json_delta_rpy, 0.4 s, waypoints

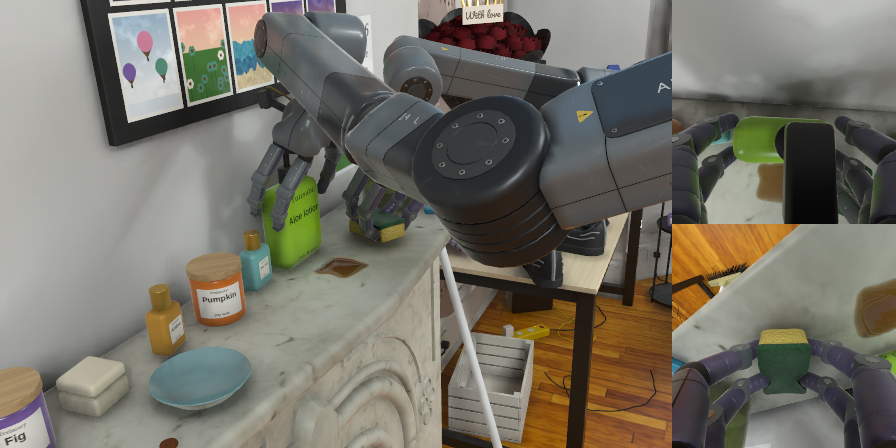R 720 -138 36, 32 -16 -93, 46 89 0, 40, tips 22 -30 175, 22 30 175, -22 28 175, -22 -28 175. L 814 -7 113, 44 -12 -89, 1 -99 14, 113, tips 22 69 176, 22 -63 176, -22 -66 176, -22 65 176. Camera 251 774 417, 49 -80 -35, -86 -50 -7

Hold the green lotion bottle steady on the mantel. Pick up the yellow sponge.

{"right": {"position": {"x": -9.5, "y": 15.1, "z": 25.0}, "rotation": {"roll": 0.1, "pitch": 0.3, "yaw": 14.0}, "grip": 0.16, "thumb": {"thumb_x": 0.0, "thumb_y": 4.1, "thumb_z": 0.4}, "index": {"index_x": 0.0, "index_y": -5.0, "index_z": -0.1}, "middle": {"middle_x": 0.0, "middle_y": -4.0, "middle_z": 0.3}, "ring": {"ring_x": 0.0, "ring_y": 3.7, "ring_z": 0.3}}, "left": {"position": {"x": -0.2, "y": -0.6, "z": 0.3}, "rotation": {"roll": -0.1, "pitch": 0.0, "yaw": 0.0}, "grip": 0.65, "thumb": {"thumb_x": 0.0, "thumb_y": -6.0, "thumb_z": 0.4}, "index": {"index_x": 0.0, "index_y": 12.3, "index_z": 0.5}, "middle": {"middle_x": 0.0, "middle_y": 14.1, "middle_z": 1.0}, "ring": {"ring_x": 0.0, "ring_y": -14.2, "ring_z": 0.7}}}
